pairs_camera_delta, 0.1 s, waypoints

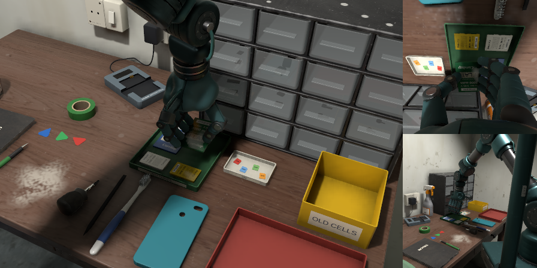R -13 -4 837, 3 72 70, -92 -25 29, 35, tips 0 -27 144, 35 22 146, 12 26 147, -12 26 146, -35 25 147. Camera 598, 2 -76 -65

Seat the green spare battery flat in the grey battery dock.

position x=-38 y=-47 z=+0 rotation rx=+7.9 ry=-6.7 rz=-18.5 grip=-15 thumb thumb_x=+0 thumb_y=+6 thumb_z=-2 index index_x=+0 index_y=+0 index_z=+0 middle middle_x=+0 middle_y=-3 middle_z=-1 ring ring_x=+0 ring_y=-3 ring_z=-1 little little_x=+0 little_y=-3 little_z=-1
